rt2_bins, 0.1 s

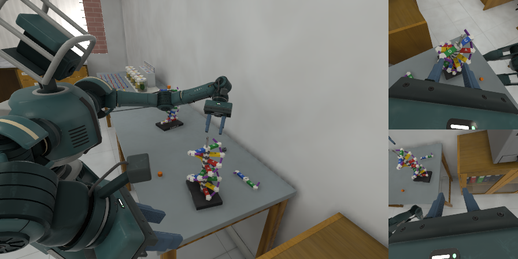R 480 -411 1133, 55 46 -70, 64 -77 0, 44. L 577 106 1046, -15 -71 -69, -98 20 0, 44. Base. Camera 529 -630 1429, -4 89 -46, 100 6 4

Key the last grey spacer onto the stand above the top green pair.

0 128 128 128 128 128 128 153 134 145 117 128 128 145 153 128 128 128
